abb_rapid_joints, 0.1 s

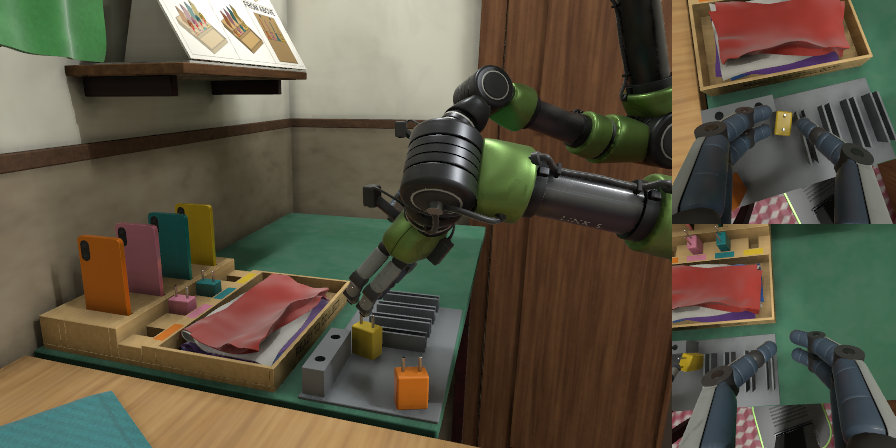R joints -13 -26 135 24 -65 104, 415 -138 157, 53 -14 -84, -26 -97 0, 14, tips 0 -16 145, 12 15 146, -12 15 147. L joints -3 -10 112 51 -95 55, 460 77 93, 47 -31 -83, -55 -83 0, 27, tips 0 23 145, 12 -22 147, -12 -21 146. Torso joints 678. Base. Camera 467 710 350, 6 -97 -25, -100 -6 -1
T_ROB_R: MoveAbsJ [-12.9,-26.2,135.5,24.5,-65.1,104.1], vmax, fine, tool0;
T_ROB_R: g_MoveTo 14.4;
T_ROB_R: Set_thumb [0.0,-16.4,145.5];
T_ROB_R: Set_index [11.5,14.8,146.5];
T_ROB_R: Set_middle [-11.5,15.3,146.8];
T_ROB_L: MoveAbsJ [-2.9,-10.1,111.9,51.0,-95.1,54.7], vmax, fine, tool0;
T_ROB_L: g_MoveTo 26.8;
T_ROB_L: Set_thumb [0.0,22.6,145.4];
T_ROB_L: Set_index [11.5,-21.6,146.5];
T_ROB_L: Set_middle [-11.5,-21.0,146.1];
Set_torso [678.0];
Set_base [0.0,0.0,0.0];

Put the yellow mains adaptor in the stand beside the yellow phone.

T_ROB_R: g_MoveTo 15.2;
T_ROB_R: Set_thumb [0.0,-16.6,145.5];
T_ROB_R: Set_index [11.5,15.1,146.6];
T_ROB_R: Set_middle [-11.5,15.4,146.4];
T_ROB_L: MoveAbsJ [-2.8,-10.6,111.7,50.9,-94.8,54.0], vmax, fine, tool0;
T_ROB_L: g_MoveTo 27.1;
T_ROB_L: Set_thumb [0.0,22.7,145.4];
T_ROB_L: Set_index [11.5,-21.7,146.5];
T_ROB_L: Set_middle [-11.5,-21.3,146.2];
Set_base [-0.1,0.1,0.0];
